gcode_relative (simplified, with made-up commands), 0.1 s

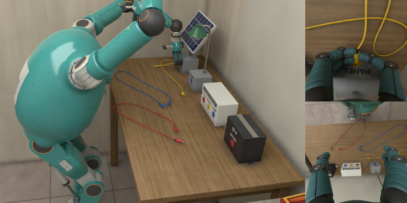R 301 -47 393, 0 0 -100, 0 100 0, 126, tips 0 -75 146, 12 74 147, -12 74 147. L 612 381 41, 9 0 -100, 2 100 0, 5, tips 0 13 130, 12 -8 131, -12 -10 131. Base. Camera 8 -1537 952, 21 84 -51, 98 -21 5

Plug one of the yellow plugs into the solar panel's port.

T2 G91 G1 X0.0 Y0.0 Z0.0 A0.0 B0.0 C0.0 S0.0
T2 M100 (thumb) 0.0 3.1 2.4
T2 M100 (index) 0.0 -3.3 2.1
T2 M100 (middle) 0.0 -3.3 1.7
